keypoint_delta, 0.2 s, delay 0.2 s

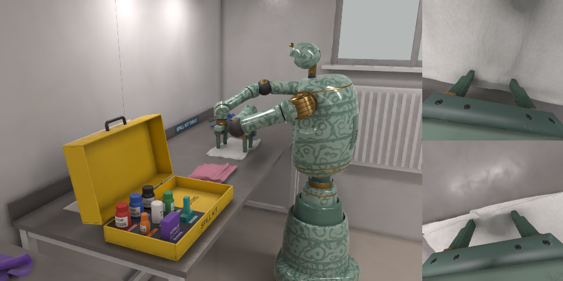R 58 652 2034, 0 100 0, 46 0 89, 80. L 203 653 1962, 0 100 0, 44 0 90, 78. Base. Camera 667, 0 30 96, 100 1 0

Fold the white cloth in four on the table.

R500503501499501498499501499 L500503500500502503496500495 B500500500
